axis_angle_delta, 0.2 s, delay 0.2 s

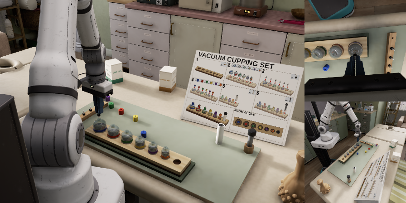R 501 83 132, 0 0 -100, 36 93 0, 3. Base. Camera -394 -309 698, 86 18 -48, 21 -98 1

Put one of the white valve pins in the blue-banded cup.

position: 0.0 0.0 -0.2; rotation: 0.07 -1.00 -0.02 0.1; gripper: 0.0
base: 0.0 0.0 0.0
